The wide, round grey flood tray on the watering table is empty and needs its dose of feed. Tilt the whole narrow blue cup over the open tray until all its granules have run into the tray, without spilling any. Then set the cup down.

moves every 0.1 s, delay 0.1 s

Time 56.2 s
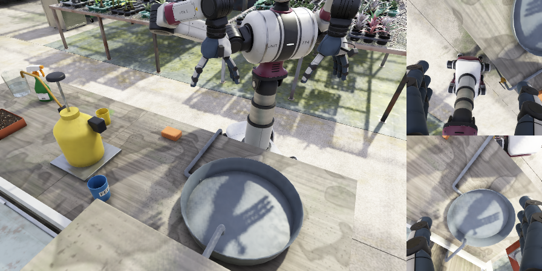C538 R508598450500600500596500528126t500425645i523574647m500574647r477574647e459565508 L606601464500600500404500472126t500576645i523426647m500426647r477426647e639524534

hold
R493503498501498501500
R483507494501496503500
R471512489502493505500
R461516486503490508500
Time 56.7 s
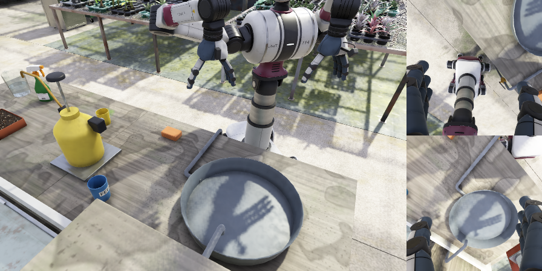C538 R501600448496600502594503534126t500425645i523574647m500574647r477574647e458567508 L606601464500600500404500471126t500576645i523426647m500426647r477426647e639524534

R456518484504489509500
R454520484504488510500
R454520484504487510500
R454521484504487511500
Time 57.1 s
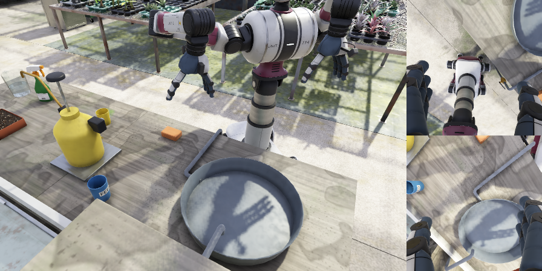C538 R482609441483598506586512550126t500425645i523574647m500574647r477574647e458570507 L606601464500600500404500471126t500576645i523426647m500426647r477426647e639524534

R454522483504487511500
R455522483504486511500e500508495
R456523484505486512500e500509496
R456524485505486512500
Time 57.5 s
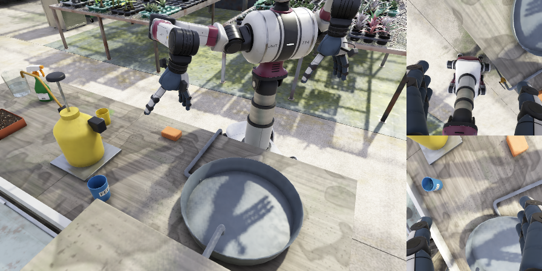C538 R462618434467594507572520567126t500425645i523574647m500574647r477574647e458572505 L606601464500600500404500471126t500576645i523426647m500426647r477426647e639524534

R458524485504485512500
R460523485504485512500
R462523486504485512500
R463524486504485512500t500501500i500499500m500499500r500499500
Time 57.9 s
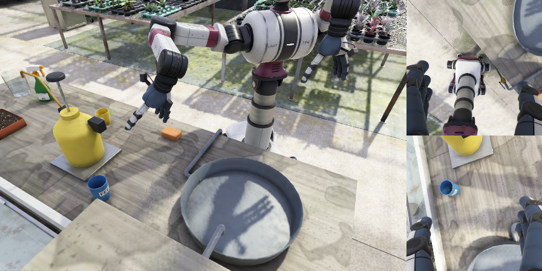C538 R445628428451587505553525581126t500425645i523574647m500574647r477574647e459574503 L606601464500600500404500471126t500576645i523426647m500426647r477426647e639524534

R465524487504485511500t500502501
R467524488504485511500t500507502i500496501m500496501r500496501
R469524489504485512500t500503500i500499500m500499500r500499500e499511496
R471524489504485512500t500509503i500495502m500495502r500495502
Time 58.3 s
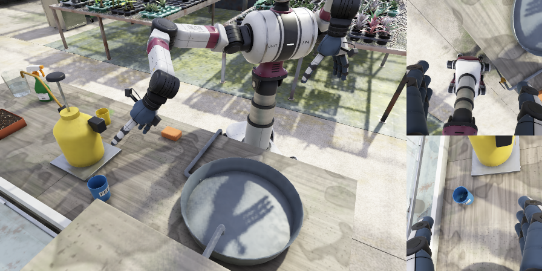C538 R431638423437578499530526592124t500429646i523571647m500571647r477571647e459577501 L606601464500600500404500471126t500576645i523426647m500426647r477426647e639524534

R473525490505485511500t500500498i500497499m500497499r500497499
R475524490505484511500t500501498i500497499m500497499r500497499
R477524491504484511500t500500498i500498499m500498499r500498499
R479524492504485511500t500502499i500497499m500497499r500497499
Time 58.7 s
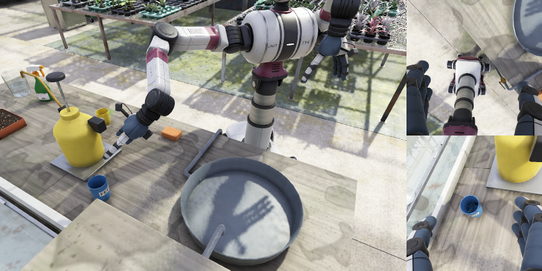C538 R419647418427567489505522597118t500432645i523567647m500567647r477567647e459581499 L606601464500600500404500471126t500576645i523426647m500426647r477426647e639524534

R481525493504485511500t500503500i500496500m500496500r500496500
R483525493504485511500t500504500i500496500m500496500r500496500e500511497
R484525494504485511500i500495500m500495500r500495500e500512497
R485524495505485511500t500503500i500495500m500495500r500495500e501512495
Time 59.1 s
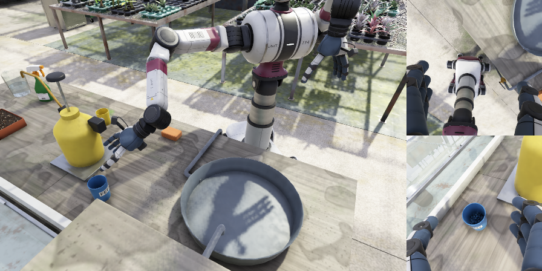C538 R411658415420555477482514597109t500435645i523562647m500562647r477562647e460585497 L606601464500600500404500471126t500576645i523426647m500426647r477426647e639524534

R488524496505485511500t500503500i500495500m500495500r500495500
R490524496504485511500t500503500
R492522497504487509500t500503500
R495517498503490507500t500503500
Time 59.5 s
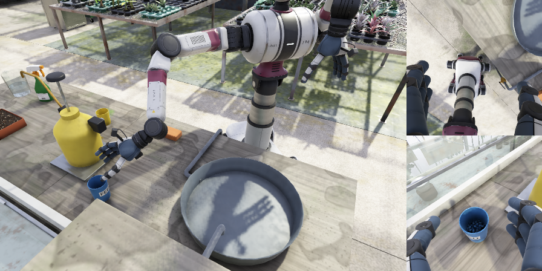C538 R407667413418545464461503592101t500439645i523558647m500558647r477558647e462589494 L606601464500600500404500471126t500576645i523426647m500426647r477426647e639524534

R498510499502494504500t500501500i500499500m500499500r500499500
R499504500501497502500t500506501i500495501m500495501r500495501
R500500500t500502500i500499500m500499500r500499500
Rt500507500i500496500m500496500r500496500
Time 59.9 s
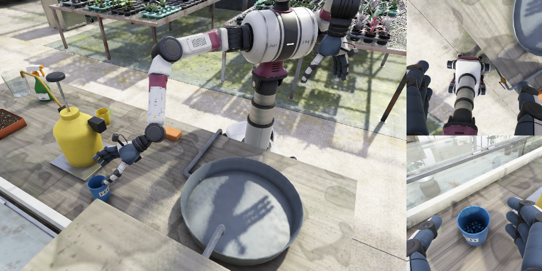C538 R406670413419542459455500589095t500443646i523555647m500555647r477555647e462590494 L606601464500600500404500471126t500576645i523426647m500426647r477426647e639524534

Rt500499499i500502499m500502499r500502499
R499502500
R495510497
R491520494i500501500m500501500r500501500
R488528492
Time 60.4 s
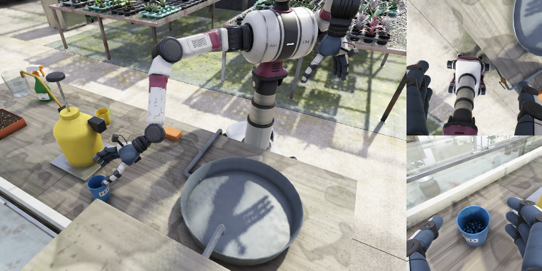C538 R405672412419542460455500590097t500442645i523556646m500556646r477556646e465593490 L606601464500600500404500471126t500576645i523426647m500426647r477426647e639524534

R487533492t500506500i500494500m500494500r500494500
R487535492t500513500i500487500m500487500r500487500e520539484
R489533493i500487500m500487500r500487500e519542489
R492524496i500487500m500487500r500487500e514533494
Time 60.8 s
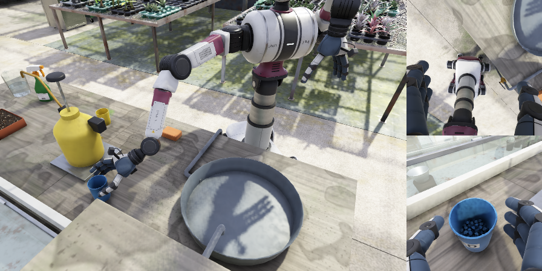C538 R399686409419542460455500590082t500449645i523548646m500548646r477548646e474609483 L606601464500600500404500471126t500576645i523426647m500426647r477426647e639524534

R496514498t500505500i500488500m500488500r500488500
R499506499t500504500i500488500m500488500r500488500
Rt500506500i500495500m500495500r500495500
Rt500508500i500495500m500495500r500495500
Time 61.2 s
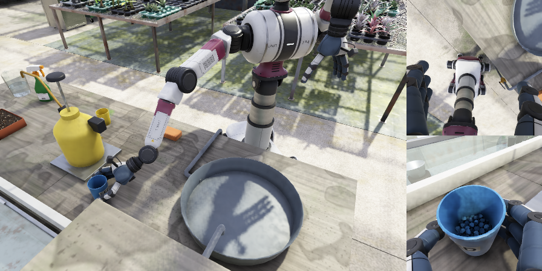C538 R398692408419542460455500590062t500455645i523535646m500535646r477535646e476614482 L606601464500600500404500471126t500576645i523426647m500426647r477426647e639524534

Rt500511500i500496500m500496500r500496500
Rt500501500i500499500m500499500r500499500
Rt500504500i500498500m500497500r500497500
Rt500508498i500497499m500494499r500494499
Rt500510498i500496499
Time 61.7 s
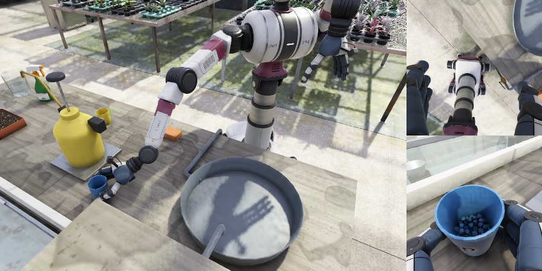C538 R398692408419542460455500589056t500459645i523531646m500533647r477534647e476614482 L606601464500600500404500471126t500576645i523426647m500426647r477426647e639524534

Rt500511498i500494499m500492499r500492499
Rr500491499
Rm500491499
R500496500t500510499m500492499
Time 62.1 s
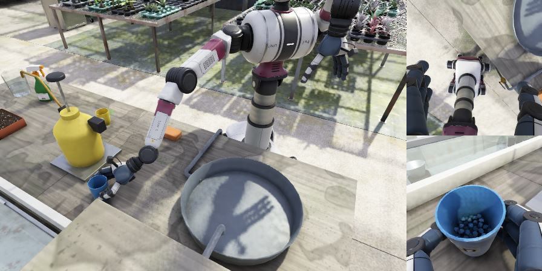C538 R398692408419542460455500589054t500460645i523530646m500532647r477533647e476614482 L606601464500600500404500471126t500576645i523426647m500426647r477426647e639524534

R500489500
R501476500
R504463500
R510456499e480457514
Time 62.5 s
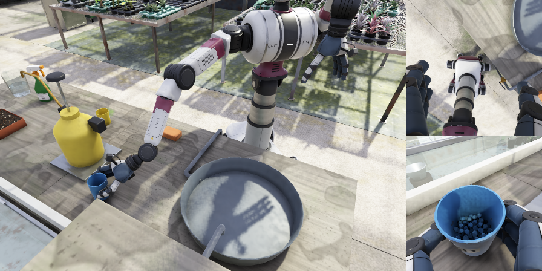C538 R398685408419542460455500589054t500460645i523530646m500532647r477533647e472604484 L606601464500600500404500471126t500576645i523426647m500426647r477426647e639524534

R515455498e480461518
R518462497e486470515 Le500500500
R520473497e492479511
R516485497
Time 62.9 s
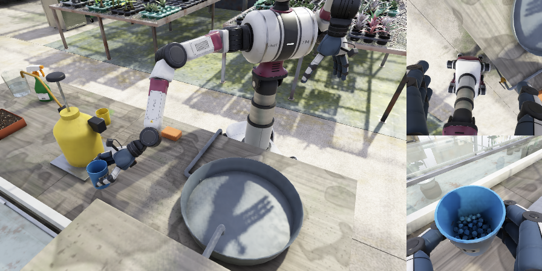C538 R406667407419542459455500589054t500460645i523530646m500532647r477533647e465590490 L606601464500600500404500471126t500576645i523426647m500426647r477426647e639524534

R507493498
hold
R500500500
hold
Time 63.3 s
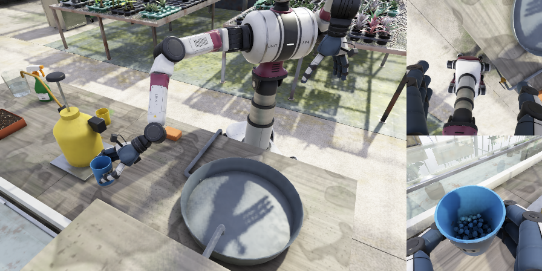C538 R408665407419542460455500589054t500460645i523530646m500532647r477533647e465589490 L606601464500600500404500472126t500576645i523426647m500426647r477426647e639524534

hold
hold
hold
hold
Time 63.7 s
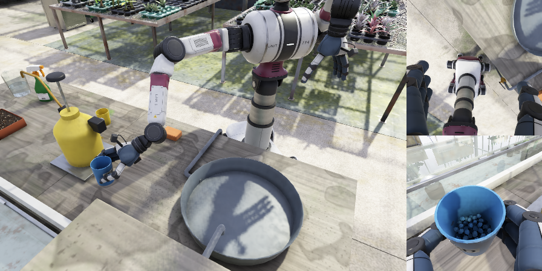C538 R408665407419542460455500589054t500460645i523530646m500532647r477533647e465589490 L606601464500600500404500471126t500576645i523426647m500426647r477426647e639524534

hold
hold
hold
hold
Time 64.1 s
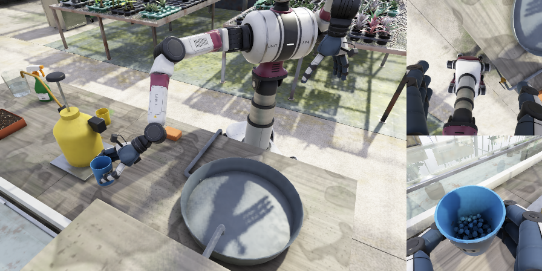C538 R408665407419542460455500589054t500460645i523530646m500532647r477533647e465589490 L606601464500600500404500471126t500576645i523426647m500426647r477426647e639524534

hold
hold
hold
hold
